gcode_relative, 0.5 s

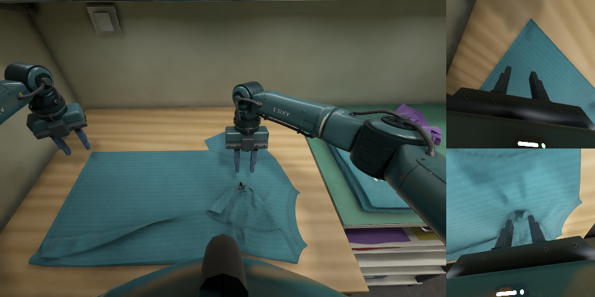R 509 -63 872, -30 -1 -95, 0 -100 1, 32. L 539 409 925, 1 1 -100, 47 -88 -1, 39. Base. Head 0 46. Camera 110 0 1362, 70 0 -72, 0 -100 0

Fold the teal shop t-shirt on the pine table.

T1 G91 G1 X33.6 Y-3.3 Z21.4 A-0.2 B-15.6 C0.0 S31.8
T2 G91 G1 X4.8 Y-2.1 Z-7.3 A5.7 B-3.2 C17.6 S35.5
